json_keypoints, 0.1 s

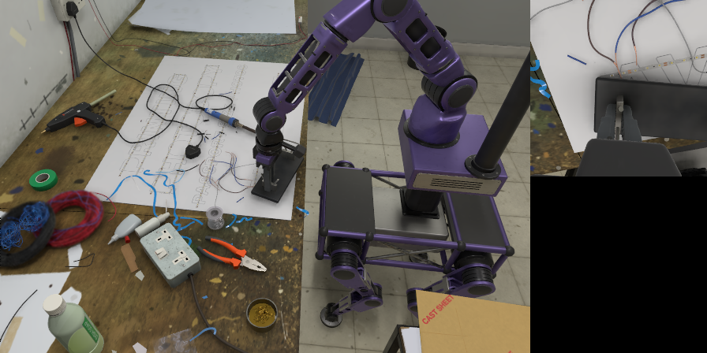R 471 206 32, 0 0 -100, -30 -95 0, 8. Camera 379 970 860, 9 -69 -72, -99 -13 0
{"arm": {"points": [471.5, 205.9, 152.5, 475.2, 219.5, 32.5, 466.8, 193.2, 32.4]}}

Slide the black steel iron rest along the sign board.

{"arm": {"points": [479.2, 201.0, 163.5, 482.3, 210.0, 43.4, 475.3, 190.9, 43.5]}}
